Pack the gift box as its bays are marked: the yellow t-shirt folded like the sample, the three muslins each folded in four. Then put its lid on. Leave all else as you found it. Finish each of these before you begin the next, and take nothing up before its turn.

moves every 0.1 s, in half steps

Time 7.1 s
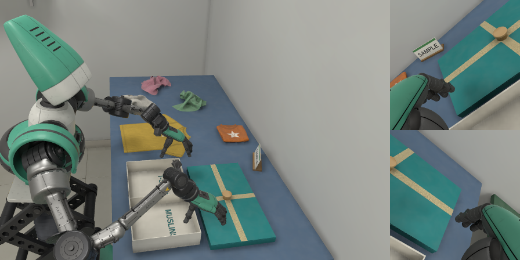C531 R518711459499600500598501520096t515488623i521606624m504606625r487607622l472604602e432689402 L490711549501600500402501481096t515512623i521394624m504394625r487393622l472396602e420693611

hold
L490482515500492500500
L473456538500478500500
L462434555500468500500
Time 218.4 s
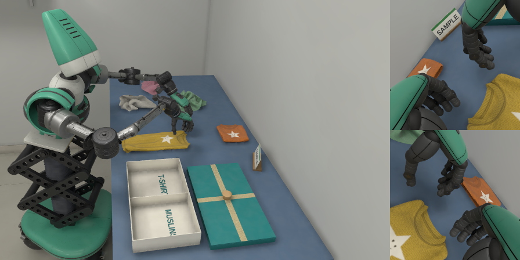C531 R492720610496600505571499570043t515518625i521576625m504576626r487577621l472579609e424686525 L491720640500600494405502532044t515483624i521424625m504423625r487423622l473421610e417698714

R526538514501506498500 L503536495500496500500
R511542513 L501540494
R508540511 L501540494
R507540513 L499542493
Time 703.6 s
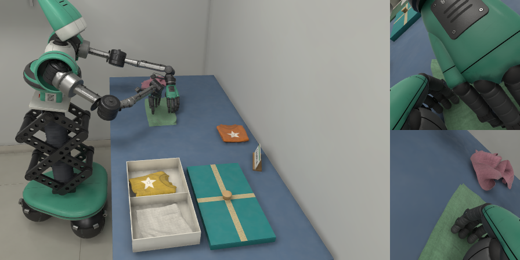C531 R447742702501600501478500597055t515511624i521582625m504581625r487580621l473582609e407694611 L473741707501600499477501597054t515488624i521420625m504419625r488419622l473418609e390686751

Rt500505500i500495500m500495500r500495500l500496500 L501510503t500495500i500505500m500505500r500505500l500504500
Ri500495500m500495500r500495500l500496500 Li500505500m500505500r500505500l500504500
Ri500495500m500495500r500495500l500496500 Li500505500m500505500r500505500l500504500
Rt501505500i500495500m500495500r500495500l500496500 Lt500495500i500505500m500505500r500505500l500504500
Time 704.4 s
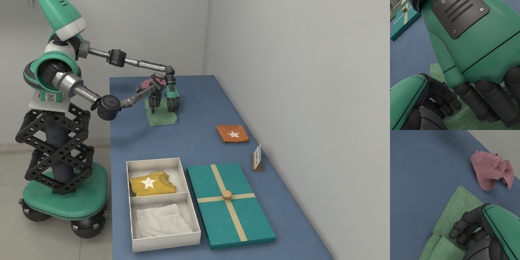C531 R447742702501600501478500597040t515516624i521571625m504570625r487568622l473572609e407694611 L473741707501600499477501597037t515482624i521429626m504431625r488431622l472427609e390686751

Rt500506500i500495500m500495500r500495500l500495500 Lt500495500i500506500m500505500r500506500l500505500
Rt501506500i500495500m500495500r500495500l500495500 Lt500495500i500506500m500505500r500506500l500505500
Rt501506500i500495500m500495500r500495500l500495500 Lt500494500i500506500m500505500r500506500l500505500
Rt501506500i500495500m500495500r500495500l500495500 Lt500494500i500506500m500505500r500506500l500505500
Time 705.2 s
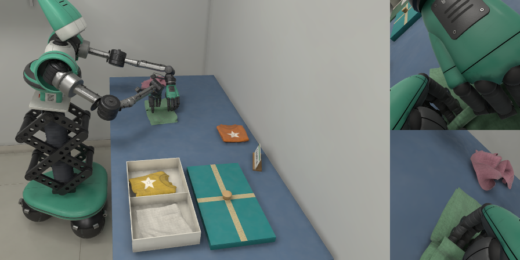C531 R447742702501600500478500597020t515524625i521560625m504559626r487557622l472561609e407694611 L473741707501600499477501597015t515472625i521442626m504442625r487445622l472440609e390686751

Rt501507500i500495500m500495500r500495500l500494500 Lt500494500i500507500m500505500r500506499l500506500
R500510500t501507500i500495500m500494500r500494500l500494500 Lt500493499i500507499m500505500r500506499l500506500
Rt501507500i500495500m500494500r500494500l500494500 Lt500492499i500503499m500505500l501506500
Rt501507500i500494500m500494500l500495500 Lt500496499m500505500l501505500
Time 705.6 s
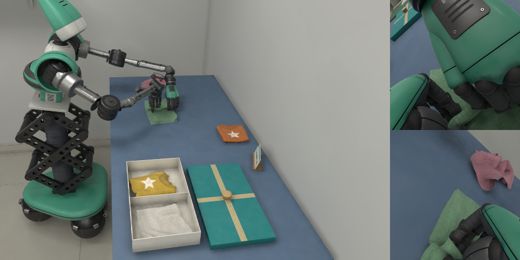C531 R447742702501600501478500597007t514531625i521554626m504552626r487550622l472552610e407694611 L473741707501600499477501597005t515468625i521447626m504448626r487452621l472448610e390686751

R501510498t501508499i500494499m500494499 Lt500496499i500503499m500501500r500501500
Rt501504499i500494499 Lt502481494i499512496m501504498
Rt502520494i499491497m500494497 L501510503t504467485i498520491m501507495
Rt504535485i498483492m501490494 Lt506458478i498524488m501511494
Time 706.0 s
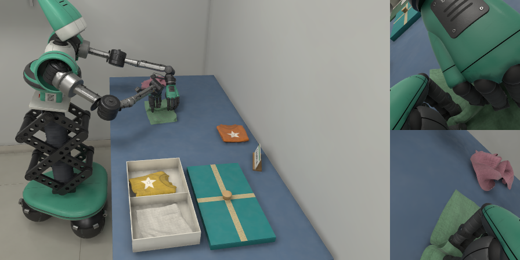C531 R447742702501600501477500597002t514533625i521550626m504550626r487548622l472549610e407694611 L473741707501600499477501597000t515465624i521449626m504450625r487453622l473451610e390686751

Rt507545475i498478488m501487492 Lt505459478
Rt507545476
R500510500 L501510503t505460477i497525487
Lt505459477i497526487m501512493
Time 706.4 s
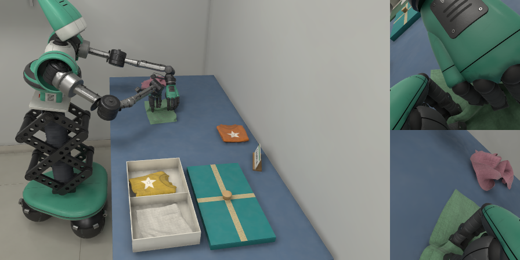C531 R447742701501600501478499597000t515535625i521550625m506551626r487548622l472549609e407694610 L473741707500600499477501597000t516463624i521449626m504450625r487452622l473451610e390686751

hold
hold
hold
Lm497512494
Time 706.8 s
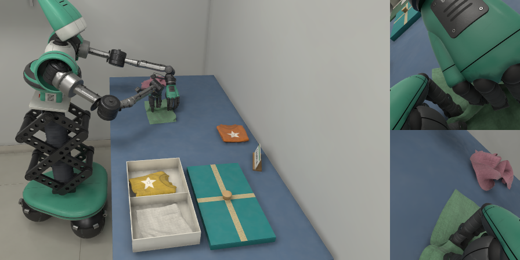C531 R447742701501600501478499597000t515535625i521550625m506551626r487548622l472549609e407694610 L473741707500600499477501597000t516463624i522449626m508450625r487453622l473451610e390686751

hold
hold
Lt505458477m503512494
hold
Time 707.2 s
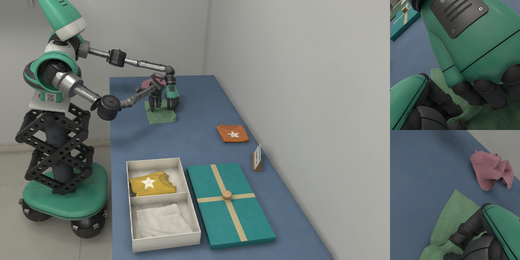C531 R447742701501600501478499597000t515535625i521550625m506551626r487548622l472549609e407694610 L473741707500600499477501597000t516464624i521449626m502451625r487453621l473451610e390686751

hold
hold
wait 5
R500494500 L501494503
R500478500 L501478503
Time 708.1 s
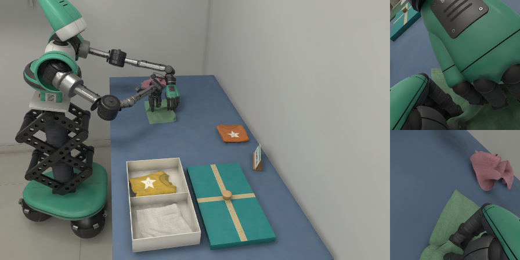C531 R447741701501600501477500597000t515535625i521550625m506551626r487548622l472549609e407694610 L473740707500600499477501597000t516463624i521449626m502450625r487453621l473451610e390686751

R500464500 L501464503
R497458501 L500458500i496526486m503513493
R497456501 L498456499
R498456499 L500458500
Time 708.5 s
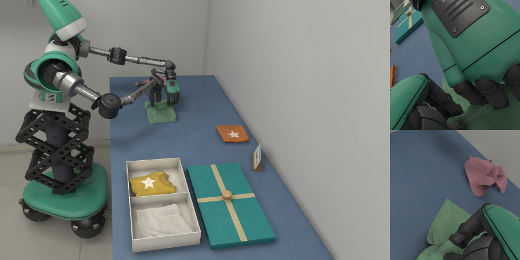C531 R447733701501600501477499597000t515536625i521550625m506551626r487548622l472549609e408692610 L473731708500600499477501597000t516463624i522449626m505450626r487453621l473451610e390683753

R498456499 L499456502
R499454502 L497452501
R496450503 L497450501
R495450502 L496450503
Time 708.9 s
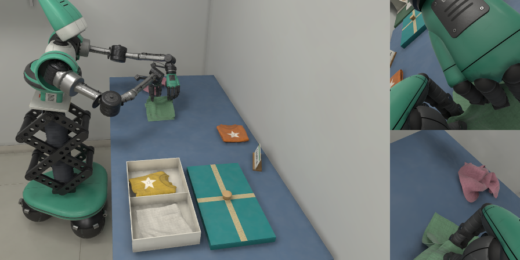C531 R447723702501600501477499597000t515536625i521550625m506551626r487548622l472549609e410688610 L473722708500600499477501597000t516463624i522449626m505450626r487453621l473451610e391680756

R496450500 L497450501
R497452501e509476500 L497452501
R497450501e508474502 L497452501
R497450501 L497452501
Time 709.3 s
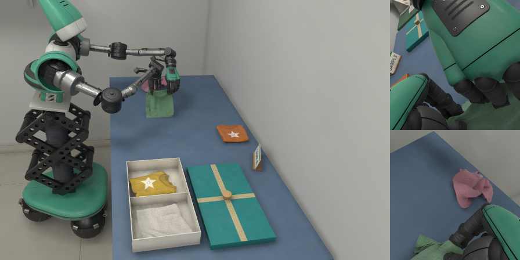C531 R446713702500600501478500597000t515536625i521550625m506551626r487548622l472549609e411684610 L472712708500600499477501597000t516463624i522449626m505450626r487453621l473451610e391677757

R495450502 L497450501
R495452502499500502500 L497450501
R495452504 L495452504
R496456507 L494454506e502474510
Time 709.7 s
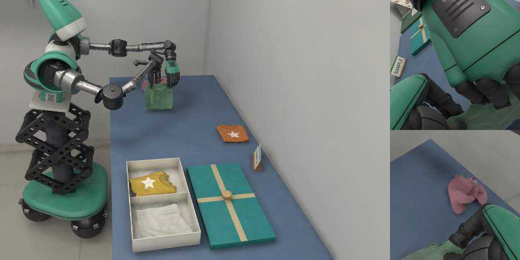C531 R445703702500600500477500597000t515536625i521550625m506551626r487548622l472549609e412680611 L471702708500600499477501597000t516463624i522449626m505450626r487453621l473451610e392672757

R493456510 L494458508
R493456510 L495456509
R493454510 L495456509
R494456508 L495454509
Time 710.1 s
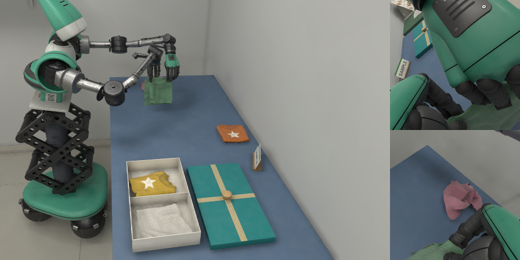C531 R444694704500600500477500597000t515536625i521550625m506551626r487548622l472549609e414676614 L470694710500600499477501597000t516463624i522449626m505450626r487453621l473451610e392667759

R494456508499500502500 L494456508
R495456509e505474512 L494454508502500501500
R493456510e505472512 L494456508
R494460508 L495458509
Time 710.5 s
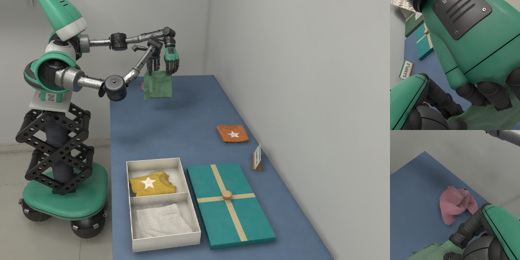C531 R443686706499600500477500597000t515536625i521550625m506551626r487548622l472549609e415671616 L469684712500600500477500597000t516463624i522449626m505450626r487453621l473451610e392663759

R494474506 L497474505
hold
hold
hold
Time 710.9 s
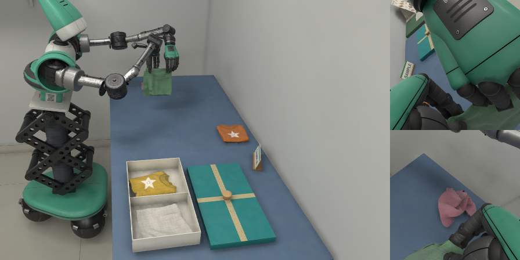C531 R443683707499600500477500597000t515536625i521550625m506551626r487548622l472549609e415670618 L469682712500600500477500597000t516463624i522449626m505450626r487453621l473451610e392661758

hold
hold
hold
hold
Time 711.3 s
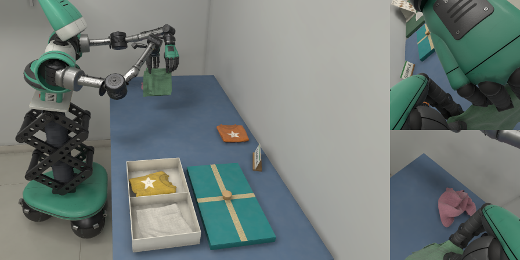C531 R443683707499600500477500597000t515536625i521550625m506551626r487548622l472549609e415670618 L469682712500600500477500597000t516463624i522449626m505450626r487453621l473451610e392661758

hold
hold
hold
hold
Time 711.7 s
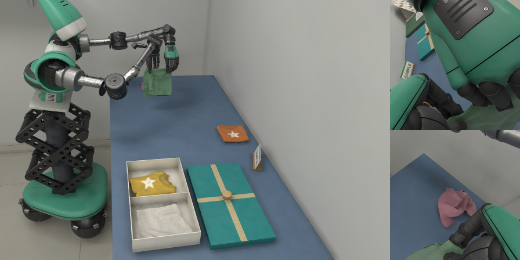C531 R443684707499600500477500597000t515536625i521550626m506551626r487548622l472549609e415670618 L469682712500600500477500597000t516463624i522449626m505450626r487453621l473451610e392661758

hold
hold
hold
B500498500
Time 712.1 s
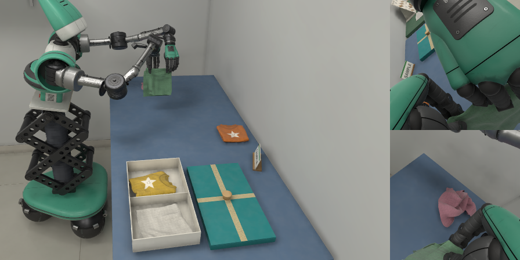C531 R443684707499600500477500597000t515536625i521550626m506551626r487548622l472549609e415670618 L469682712500600500477500597000t516463624i522449626m505450626r487453621l473451610e392661758

B500495500
B499491500
B499487500
B499483500
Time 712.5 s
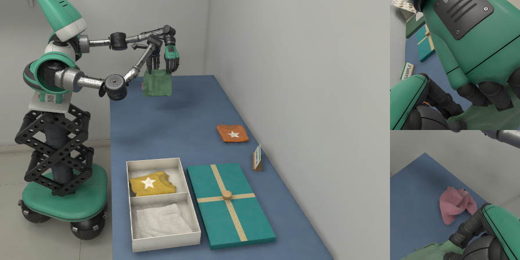C531 R443684704499600500477500597000t515536625i521550626m506551626r487548622l472549609e416670615 L469682710500600500477500597000t516463624i522449626m505450626r487453621l473451610e392661755

B499478500
B498475500
B498471500
B498467500
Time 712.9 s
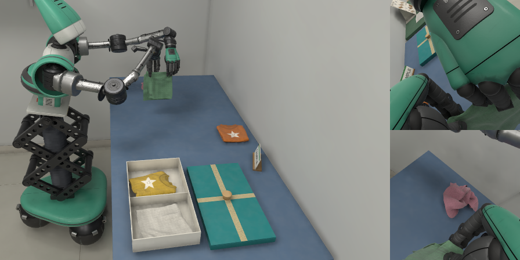C531 R445684692499600500477500597000t515536625i521550626m506551626r487548622l472549609e417670605 L471682698500600500477500597000t516463624i522449626m505450626r487453621l473451610e393661746

L498498499 B498463500
B497460500
B497457500
B497454500
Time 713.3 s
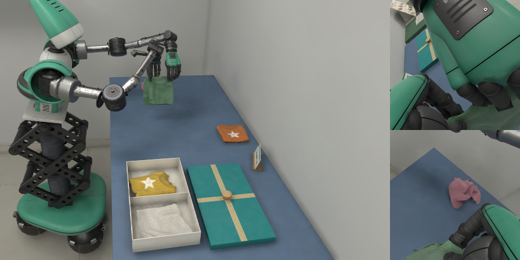C531 R447684676499600500477500597000t515536625i521550626m506551626r487548622l472549609e419670589 L473682682500600500477500597000t516463624i522449626m505450626r487453621l473451610e396661730

R499498497 B497451500
B496447500
B496444500
B496442500
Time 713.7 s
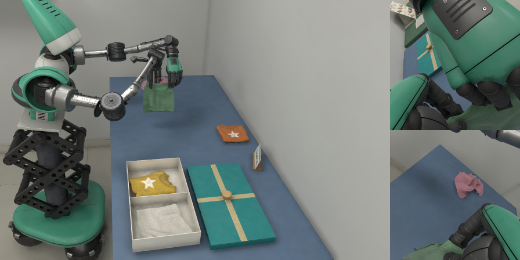C531 R450683654499600500477500597000t515536625i521550626m506551626r487548622l472549609e422670568 L476682660500600500477500597000t516463624i522449626m505450626r487453621l473451610e398661709

B496440500
B496438501
B496436501
B496434500
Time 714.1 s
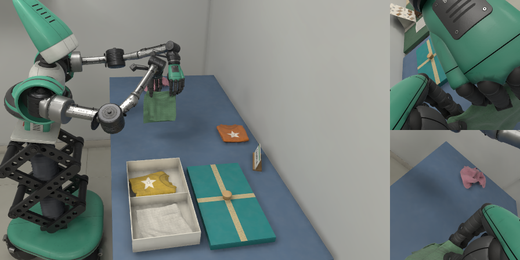C531 R454683629499600500477500597000t515536625i521550626m506551626r487548622l472549609e426670544 L480682635500600500477500597000t516463624i522449626m505450626r487453621l473451610e402661685

B495432500
B495430500
B495429500
B495429500
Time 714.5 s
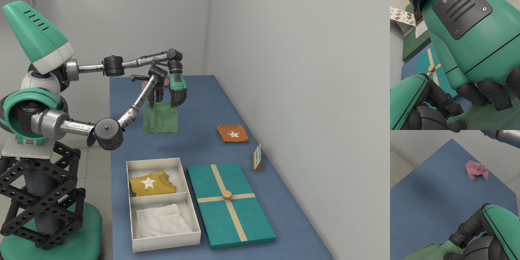C531 R458683601499600500477500597000t515536625i521550626m506551626r487548622l472549609e430670516 L483682607500600500477500597000t516463624i522449626m505450626r487453621l473451610e406661657

B495429500
B495428500
B496427500
B495428500
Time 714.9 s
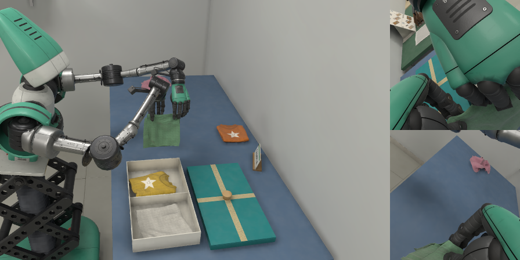C531 R462683572499600500477500597000t515536625i521550626m506551626r487548622l472549609e434670487 L487682578500600500477500597000t516463624i522449626m505450626r487453621l473451610e410661628

B495428500
B495429500
B496429500
B496430500
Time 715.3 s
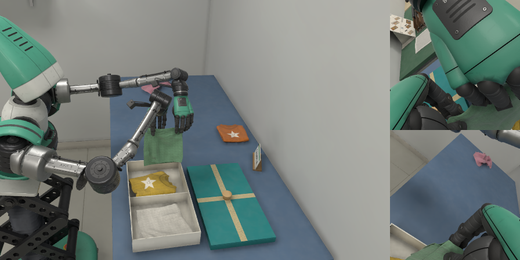C531 R466683543499600500477500597000t515536625i521550626m506551626r487548622l472549609e438670458 L491682549500600500477500597000t516463624i522449626m505450626r487453621l473451610e414661599

B495431500
B495433500
B495435500
B496437500
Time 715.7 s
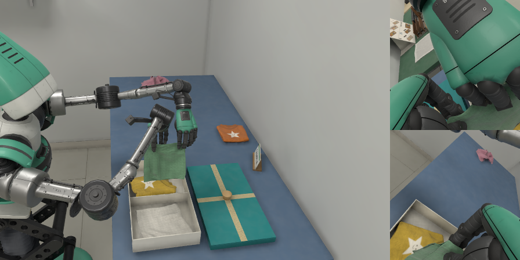C531 R469683516499600500477500597000t515536625i521550626m506551626r487548622l472549609e441670431 L495682522500600500477500597000t516463624i522449626m505450626r487453621l473451610e417661572

B496439500
B496441500
B496443501
B497446501
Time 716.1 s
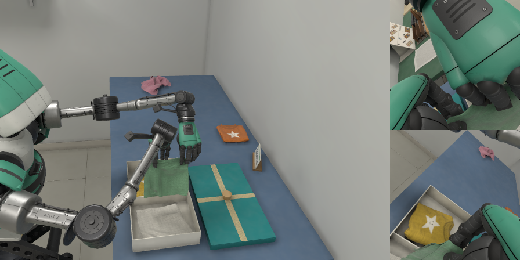C531 R472684496499600500477500597000t515536625i521550626m506551626r487548622l472549609e445670407 L498682502500600500477500597000t516463624i522449626m505450626r487453621l473451610e421661548

B497449500
B497452499
B497455500
B497458500
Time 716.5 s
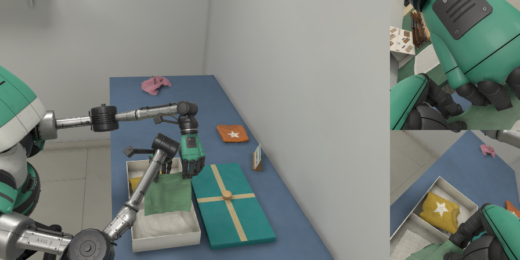C531 R476683474499600500477500597000t515536625i521550626m506551626r487548622l472549609e448670387 L501682480500600500477500597000t516463624i522449626m505450626r487453621l473451610e424661528

B497462500
B498466500
B498469500
B498473500
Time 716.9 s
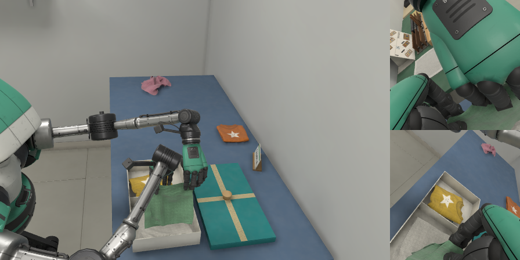C531 R477683460499600500477500597000t515536625i521550626m506551626r487548622l472549609e450670373 L503682466500600500477500597000t516463624i522449626m505450626r487453621l473451610e426661514

R499500502 B498477500
B499481500
B499484500
B499489500
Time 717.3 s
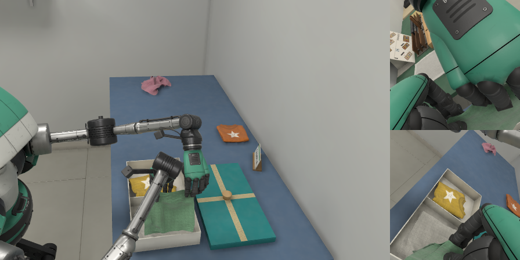C531 R478683453499600500477500597000t515536625i521550626m506551626r487548622l472549609e451670365 L504682459500600500477500597000t516463624i522449626m505450626r487453621l473451610e427661506

B500493500
hold
hold
hold
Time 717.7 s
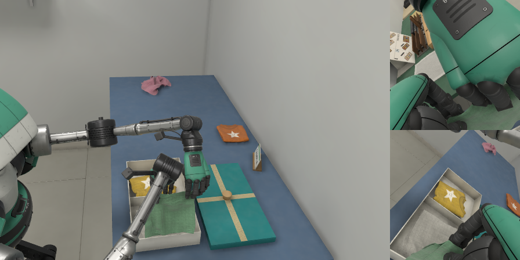C531 R479684452499600500477500597000t515536625i521550626m506551626r487548622l472549609e451670363 L505682458500600500477500597000t516463624i522449626m505450626r487453621l473451610e427661504

hold
hold
hold
hold
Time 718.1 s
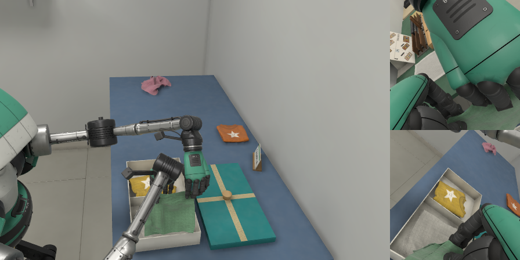C531 R479683452499600500477500597000t515536625i521550626m506551626r487548622l472549609e451670363 L505682458500600500477500597000t516463624i522449626m505450626r487453621l473451610e427661504

hold
hold
hold
hold
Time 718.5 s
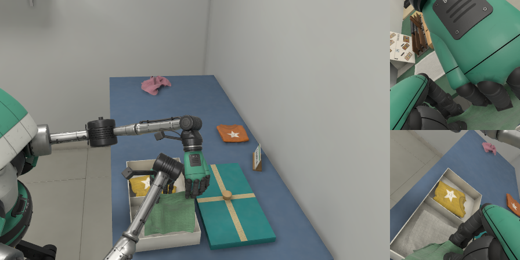C531 R479683452499600500477500597000t515536625i521550626m506551626r487548622l472549609e451670363 L504682458500600500477500597000t516463624i522449626m505450626r487453621l473451610e427661504

hold
hold
hold
hold
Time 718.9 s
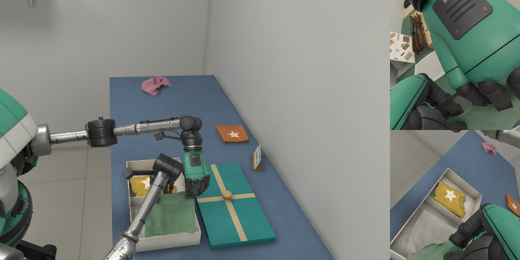C531 R479683452499600500477500597000t515536625i521550626m506551626r487548622l472549609e451670363 L505682458500600500477500597000t516463624i522449626m505450626r487453621l473451610e427661504

hold
hold
hold
hold
